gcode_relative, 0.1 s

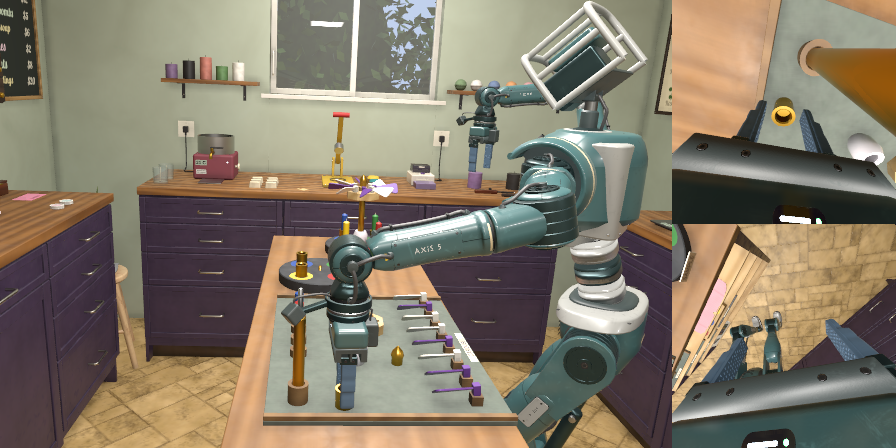R 383 -291 1139, 0 0 -100, 0 -100 0, 110. L 171 732 915, -2 1 -100, 65 -76 -2, 48. Base. Camera -249 1377 1368, 56 -80 -24, -81 -58 4

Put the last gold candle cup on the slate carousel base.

T2 G91 G1 X-0.3 Y0.0 Z0.1 A0.0 B0.0 C0.0 S7.7
